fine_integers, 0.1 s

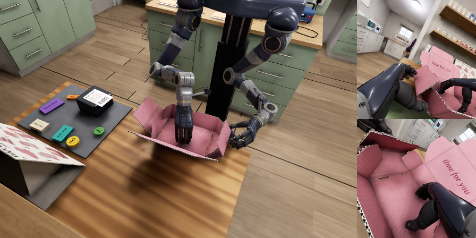R 507 -11 877, 5 -5 -100, 84 54 1, 75, tips 14 0 124, 21 91 126, 4 88 125, -12 89 122, -28 93 108. L 448 169 913, 52 -80 -29, -85 -43 -31, 83, tips 15 2 125, 21 -96 125, 4 -97 125, -13 -97 121, -28 -96 107. Base. Camera 1066 196 1609, -62 -27 -73, -44 90 4
50729,-1127,87699,14800,26927,-331,7484,1442,-45,12411,2080,9077,12554,397,8801,12534,-1226,8889,12179,-2777,9278,10788,44849,16912,91323,17729,-13934,15760,8349,1528,209,12453,2080,-9626,12541,410,-9653,12524,-1285,-9708,12135,-2766,-9598,10659,0,0,0

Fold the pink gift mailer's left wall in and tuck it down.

50732,-1146,87439,14796,26879,-237,5356,1542,2355,12411,2080,8077,12654,397,8401,12534,-1226,8589,12179,-2777,8778,10888,43849,19230,91678,17652,-13992,15703,8359,1515,216,12416,2080,-9581,12571,434,-9587,12499,-1298,-9684,12136,-2729,-9779,10629,3,-6,-4
